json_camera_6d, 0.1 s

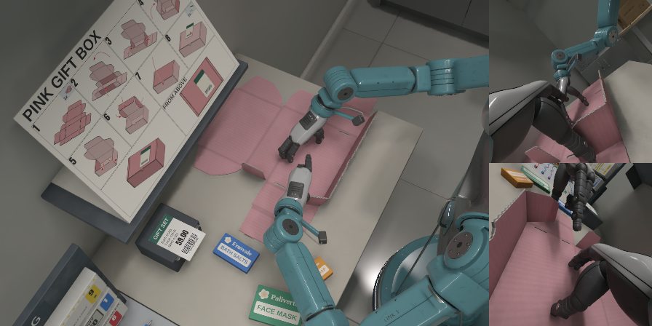R 156 -35 1559, 5 47 88, -86 47 -20, 80, tips 13 -1 124, 21 92 125, 4 96 125. L 148 43 1457, 18 -6 98, -14 99 9, 72, tips 16 13 123, 15 -104 124, 6 -44 74. Base. Camera 1377, -7 -48 -88
{"right": {"position": [0.156, -0.035, 1.559], "rotation": [0.511, 0.744, -0.430, -0.858, 0.472, -0.204], "gripper": 0.080, "thumb": [0.013, -0.001, 0.124], "index": [0.021, 0.092, 0.125], "middle": [0.004, 0.096, 0.125]}, "left": {"position": [0.148, 0.043, 1.457], "rotation": [0.972, 0.157, -0.172, -0.143, 0.986, 0.089], "gripper": 0.072, "thumb": [0.016, 0.013, 0.123], "index": [0.015, -0.104, 0.124], "middle": [0.006, -0.044, 0.074]}, "base": [0.000, 0.000, 0.000]}

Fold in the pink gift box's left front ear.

{"right": {"position": [0.162, -0.028, 1.574], "rotation": [0.510, 0.741, -0.437, -0.858, 0.476, -0.193], "gripper": 0.080, "thumb": [0.015, 0.000, 0.124], "index": [0.021, 0.093, 0.126], "middle": [0.004, 0.095, 0.125]}, "left": {"position": [0.164, 0.014, 1.468], "rotation": [0.934, 0.272, -0.230, -0.253, 0.961, 0.110], "gripper": 0.071, "thumb": [0.016, 0.011, 0.123], "index": [0.015, -0.106, 0.124], "middle": [0.006, -0.044, 0.074]}, "base": [0.000, 0.000, 0.000]}
